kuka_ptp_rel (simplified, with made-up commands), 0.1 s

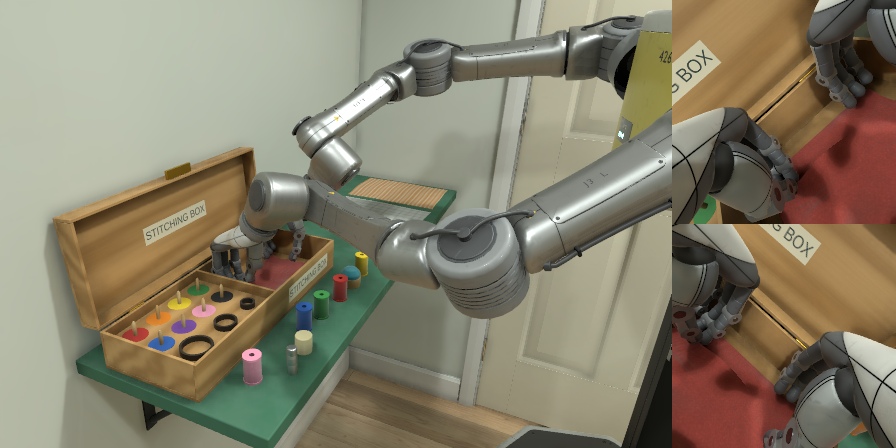R joints 81 26 -93 65 -128 54 -100, 748 -27 33, 3 0 -100, 100 -8 3, 38, tips 14 23 134, 25 78 135, 7 78 135, -11 78 132. L joints 52 26 -51 72 41 -56 25, 786 97 22, -1 -1 -100, -90 43 1, 0, tips 19 -49 131, 24 -59 134, 7 -57 134, -11 -56 132. Torso joints 740. Base. Camera 490 875 498, 14 -91 -39, -99 -17 3

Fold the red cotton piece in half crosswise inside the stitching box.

R: GRIP(38.7)
L: PTP_REL {A1 -0.37, A2 0.14, A3 0.17, A4 0.48, A5 -0.65, A6 0.56, A7 0.30}
L: SET_index({index_x 0.0, index_y 0.9, index_z 0.5})
